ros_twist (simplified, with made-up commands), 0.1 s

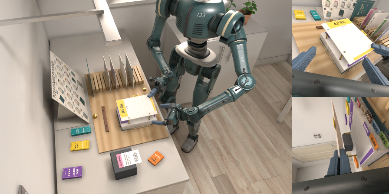R 451 -2 110, 99 10 -7, -6 -10 -99, 3. L 548 146 149, 24 -85 -46, -95 -30 7, 110. Base. Camera 1266 677 1199, -53 -46 -72, -67 74 2

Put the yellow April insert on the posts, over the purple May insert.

right_twist: {linear: {x: 0.000, y: 0.002, z: -0.009}, angular: {x: 0.00, y: 0.00, z: 0.00}}
right_gripper: {position: 0.000}
left_twist: {linear: {x: 0.000, y: 0.000, z: 0.000}, angular: {x: 0.00, y: 0.00, z: 0.00}}
left_gripper: {position: 0.110}
cmd_vel: {linear: {x: 0.000, y: 0.000}, angular: {z: 0.00}}
